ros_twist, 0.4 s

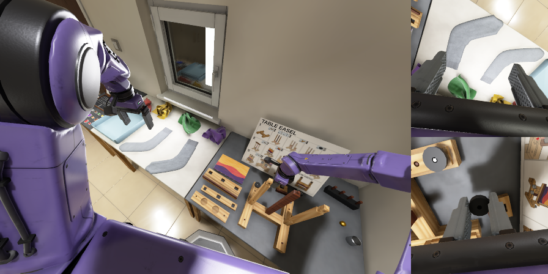R 480 -266 87, 1 0 -100, 94 -33 1, 29. L 447 370 404, 0 0 -100, 0 100 0, 94. Base. Camera 126 18 787, 63 15 -77, 23 -97 0

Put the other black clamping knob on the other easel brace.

right_twist: {linear: {x: -0.120, y: -0.142, z: 0.035}, angular: {x: -0.01, y: 0.01, z: 1.36}}
right_gripper: {position: 0.019}
left_twist: {linear: {x: 0.000, y: 0.000, z: 0.000}, angular: {x: 0.00, y: 0.00, z: 0.00}}
left_gripper: {position: 0.094}
cmd_vel: {linear: {x: 0.000, y: 0.000}, angular: {z: 0.000}}
